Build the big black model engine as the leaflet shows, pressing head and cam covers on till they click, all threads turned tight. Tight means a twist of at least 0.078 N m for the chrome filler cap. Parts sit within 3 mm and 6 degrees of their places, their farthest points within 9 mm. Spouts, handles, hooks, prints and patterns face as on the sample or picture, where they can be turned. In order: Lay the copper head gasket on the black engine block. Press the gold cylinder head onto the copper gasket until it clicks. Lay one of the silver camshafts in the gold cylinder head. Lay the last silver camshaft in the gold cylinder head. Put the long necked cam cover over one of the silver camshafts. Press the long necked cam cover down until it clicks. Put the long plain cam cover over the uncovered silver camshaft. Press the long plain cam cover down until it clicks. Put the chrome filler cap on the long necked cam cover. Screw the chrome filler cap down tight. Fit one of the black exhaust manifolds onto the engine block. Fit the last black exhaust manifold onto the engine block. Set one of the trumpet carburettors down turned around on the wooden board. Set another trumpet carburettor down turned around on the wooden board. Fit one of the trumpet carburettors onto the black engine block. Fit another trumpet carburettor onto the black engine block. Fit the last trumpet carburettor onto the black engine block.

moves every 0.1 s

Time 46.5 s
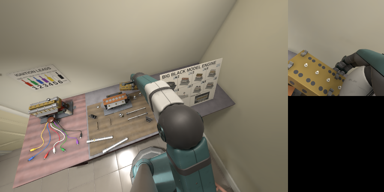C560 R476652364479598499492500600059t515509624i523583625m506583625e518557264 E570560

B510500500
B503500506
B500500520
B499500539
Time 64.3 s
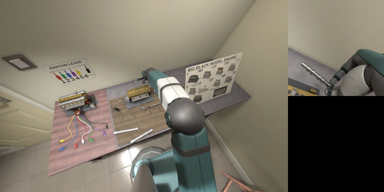C560 R498657377489599499492500600000t515535625i516557626m506544570e527565273 E571560

B471500500
B484500500
hold
hold
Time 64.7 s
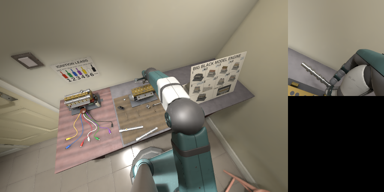C560 R498657377489599499492500600000t515535625i516557626m506544570e527565273 E571560

hold
hold
hold
hold
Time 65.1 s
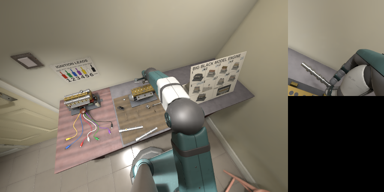C560 R498657377489599499492500600000t515535625i516557626m506544570e527565273 E571560

hold
R496501496500497498500
R492503491501493496500
R489505487501489494500
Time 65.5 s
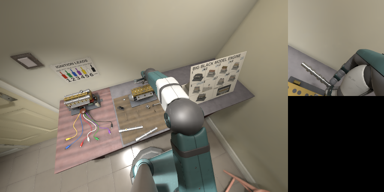C560 R496658376492600499488500599000t515535625i516557626m506544570e526564272 E571560

R487505485501487493500
R488505486500488493500
R491503490500491495500
R496502495
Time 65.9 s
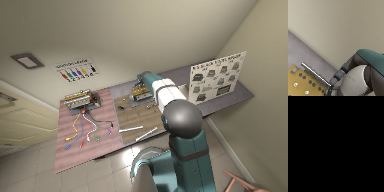C560 R492660370501600500472501596000t515535625i516557626m506544570e524563271 E571560

R498500498
hold
hold
R500505499501499500500
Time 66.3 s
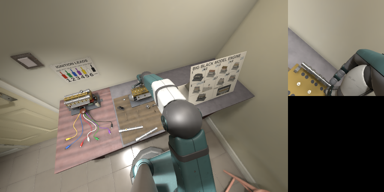C560 R492660370502600500471501596000t515535625i516557626m506544570e523562270 E571560

R500510499502499500500
R500512499
R499509499
R500506499
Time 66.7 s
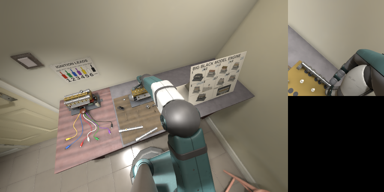C560 R492664370502600501470499595000t515535625i516557626m506544570e523564271 E571560

hold
hold
R500499500
Rt501503499i500498499
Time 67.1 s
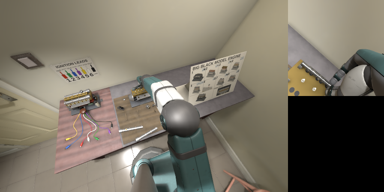C560 R492665370502600501470499595000t515535625i516557626m506544570e523564271 E571560

Rt500501500i500499500
Rt500499500i500501500
Rt500496500i500503500
Rt500495500i500504500
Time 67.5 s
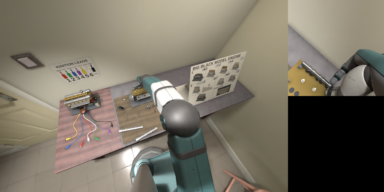C560 R492665370502600501470499595003t515533625i516559626m506544570e523564271 E571560

hold
Rt500499500m500500501
Rt500499500
hold
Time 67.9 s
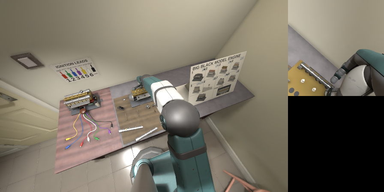C560 R492665370502600501470499595006t515532625i516561626m506544571e523564271 E571560

R500495500
R500489500
R500484499m500500501
R500483499t500501500m500500502
